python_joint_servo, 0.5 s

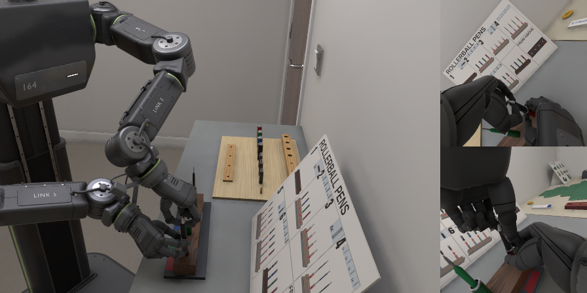R joints 40 31 -76 93 -19 -47 152, 581 -38 72, 49 69 -53, 82 -58 0, 7, tips 13 29 104, 20 48 105, 4 50 105, -9 36 47, -18 35 43. L joints 84 -1 -112 72 50 -80 110, 579 -38 118, 5 6 -100, -91 -41 -7, 1, tips 15 -30 89, 15 -50 92, 6 -38 58, -8 -34 53, -17 -34 47. Torso joints 801. Base. Camera 977 -480 616, -51 73 -46, 81 58 2
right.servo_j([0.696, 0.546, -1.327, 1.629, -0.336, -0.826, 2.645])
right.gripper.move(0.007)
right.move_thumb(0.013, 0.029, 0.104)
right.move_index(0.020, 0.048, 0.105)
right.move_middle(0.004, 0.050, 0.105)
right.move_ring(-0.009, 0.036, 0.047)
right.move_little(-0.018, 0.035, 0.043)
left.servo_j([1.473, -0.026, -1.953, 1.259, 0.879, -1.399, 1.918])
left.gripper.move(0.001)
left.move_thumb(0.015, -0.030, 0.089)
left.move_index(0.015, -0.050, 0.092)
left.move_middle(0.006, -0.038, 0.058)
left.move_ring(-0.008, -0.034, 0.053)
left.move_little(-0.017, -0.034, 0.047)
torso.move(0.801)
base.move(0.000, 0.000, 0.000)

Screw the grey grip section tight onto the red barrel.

right.servo_j([0.694, 0.550, -1.327, 1.634, -0.337, -0.826, 2.645])
right.gripper.move(0.000)
right.move_thumb(0.014, 0.045, 0.098)
right.move_index(0.018, 0.038, 0.101)
right.move_middle(0.004, 0.043, 0.102)
left.servo_j([1.472, -0.027, -1.954, 1.259, 0.879, -1.399, 1.919])
left.gripper.move(0.000)
left.move_thumb(0.013, -0.042, 0.084)
left.move_index(0.018, -0.037, 0.085)
left.move_little(-0.017, -0.034, 0.048)
